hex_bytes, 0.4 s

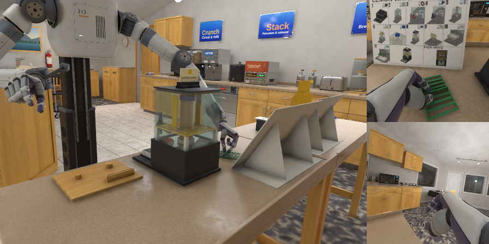R -398 123 657, 50 64 -58, -17 -59 -79, 11, tips 15 28 124, 15 66 125, 6 43 74, -10 40 66, -21 39 60. L 213 375 1063, -23 82 -52, -92 0 39, 0, tips 16 -39 124, 17 -58 125, 6 -44 68, -10 -40 60, -21 -40 55. Camera 1174, 1 23 97, 100 -4 0

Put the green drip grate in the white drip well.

800800800800800800E12800800800800800800800800800800800800800800800871812767800800800FFF8008008008008008008017FF7DB8018007F47FC7F27E4
